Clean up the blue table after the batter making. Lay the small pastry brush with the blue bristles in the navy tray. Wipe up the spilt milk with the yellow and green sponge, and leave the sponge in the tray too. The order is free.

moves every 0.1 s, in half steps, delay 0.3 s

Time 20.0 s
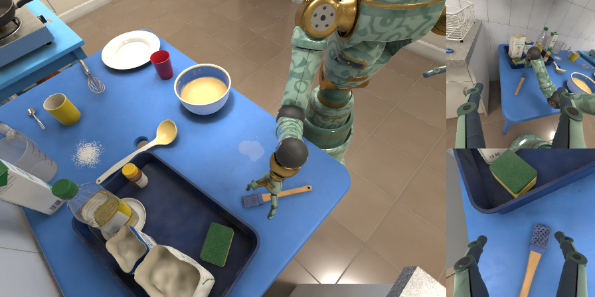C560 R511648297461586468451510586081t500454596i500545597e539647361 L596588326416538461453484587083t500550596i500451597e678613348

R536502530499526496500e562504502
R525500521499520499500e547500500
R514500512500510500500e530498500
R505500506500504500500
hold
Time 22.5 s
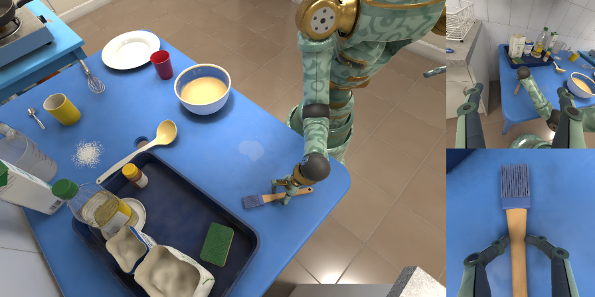C560 R524668307454588492482500598014t500485594i500509594e561651368 L596588326416538461453484587083t500550596i500451597e678613348

R449422498493508501500t500504500i500478487e486470453
R431442496492512500500t500504501i500486493e489466453
R415466497489516500500t500508497i500486492e473472462 L499498501
R425486499490514501500t500495503i500505503
R462496500t500495504i500510504
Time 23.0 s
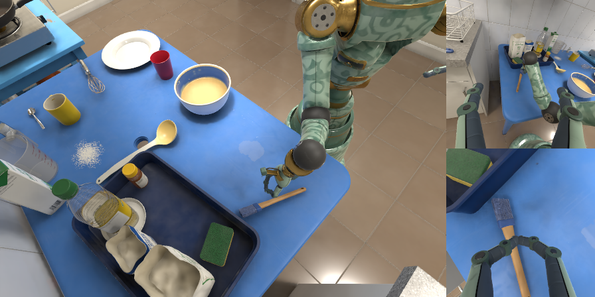C560 R514650306453588490487504599000t500494592i500501592e558647360 L596588326416538461453484587083t500550596i500451597e678613348

Ri500509503
hold
R500498503
hold
hold
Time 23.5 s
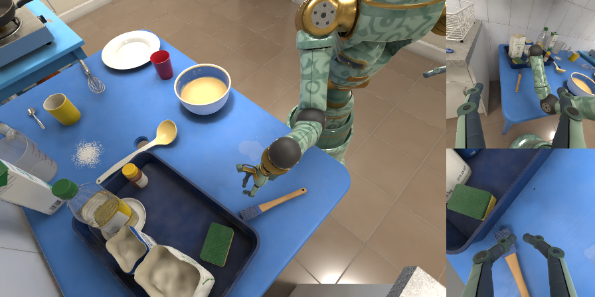C560 R502647305452587489494509599008t500490596i500509596e553643354 L596588326416538461453484587083t500550596i500451597e678613348

hold
R514508498500492500500t500498500i500502500
R529518493503484500500t500486500i500514500
R540526487504478499500t500483500i500517500
R549532485504474499500
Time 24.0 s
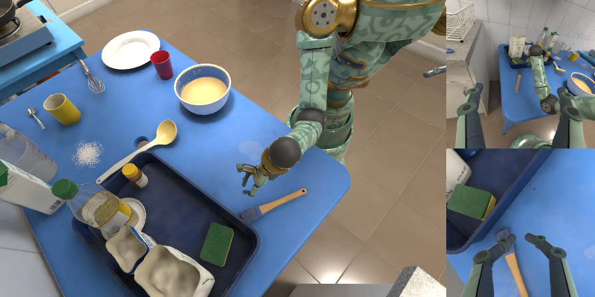C560 R502647305452587489494509599010t500489597i500510597e553643354 L596588326416538461453484587083t500550596i500451597e678613348

R550534486504472499500
R549532488504474499500
R541536489506478500500
R530540491506484500500
R516540496504492502500
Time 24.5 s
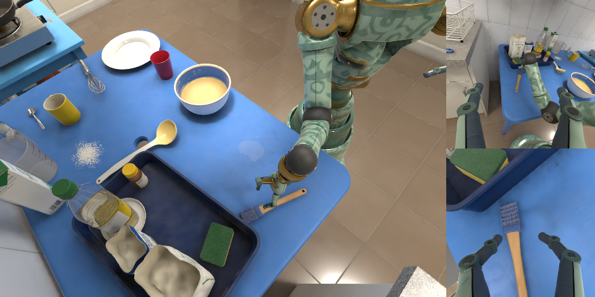C560 R514656301456588482471505596043t500472597i500526597e559646359 L596588326416538461453484587083t500550596i500451597e678613348

R506536500504496502500
R499528501
R499522501
R500512503
hold
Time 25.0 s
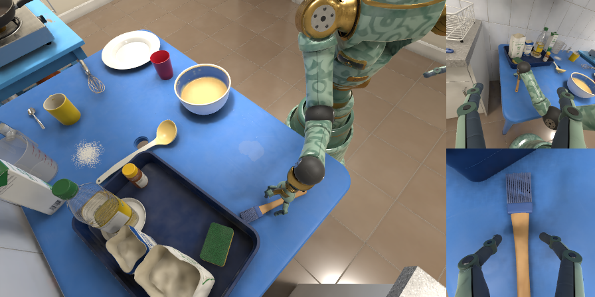C560 R520666299457588482461500592044t500472597i500527597e562648362 L596588326416538461453484587083t500550596i500451597e678613348

hold
Rt500512500i500488501
hold
Rt500512499i500488500
Ri500487499
